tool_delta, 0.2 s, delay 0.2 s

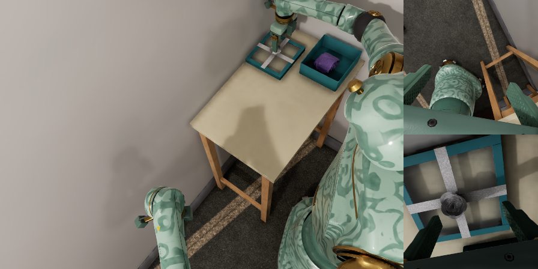R 160 1086 934, 0 100 0, 63 1 77, 88. L -203 980 212, 0 100 0, -7 0 100, 110. Base. Camera 1161, -13 89 44, 99 15 0

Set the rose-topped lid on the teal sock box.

R506477500500499500500 L499500500 B500500500
